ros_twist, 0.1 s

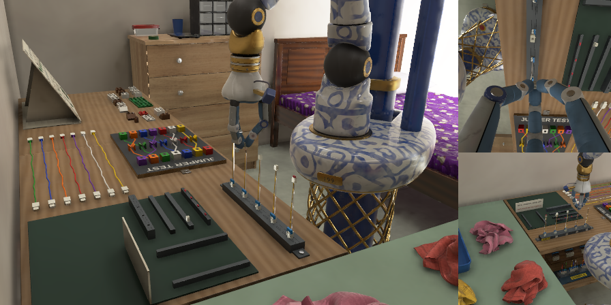R 363 -115 145, 0 -1 -100, 51 -86 1, 0, tips 0 -9 147, 8 6 148, -5 4 145. Camera 1073 298 430, -79 -50 -36, -54 84 1

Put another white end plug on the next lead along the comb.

twist: {linear: {x: -0.011, y: -0.001, z: -0.001}, angular: {x: 0.00, y: 0.00, z: 0.00}}
gripper: {position: 0.000}
thumb: {thumb_x: 0.000, thumb_y: 0.000, thumb_z: 0.000}
index: {index_x: 0.000, index_y: 0.000, index_z: 0.000}
middle: {middle_x: 0.000, middle_y: 0.000, middle_z: 0.000}
